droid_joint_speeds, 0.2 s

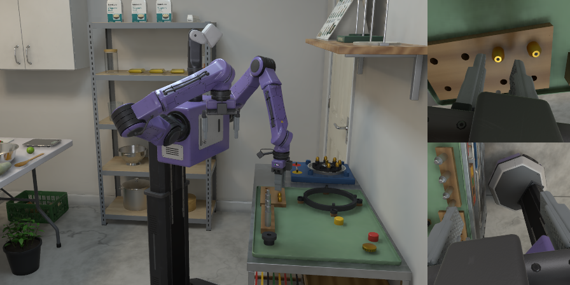R joints 152 73 67 120 65 147 -135, 345 -295 359, 0 0 -100, -81 -59 0, 94. L joints 142 -5 27 114 -13 -38 58, 419 74 68, 0 0 -100, 8 -100 0, 31. Torso joints 757. Base. Camera 1060 -1536 705, -50 83 -25, 86 51 0

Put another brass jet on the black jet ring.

[-0.01, 0.00, 0.00, 0.00, 0.00, -0.01, 0.00, 0.00, -0.28, -0.11, -0.08, -0.08, -0.19, 0.25, -0.02, 0.67, 0.001, 0.000, 0.000, 0.00]
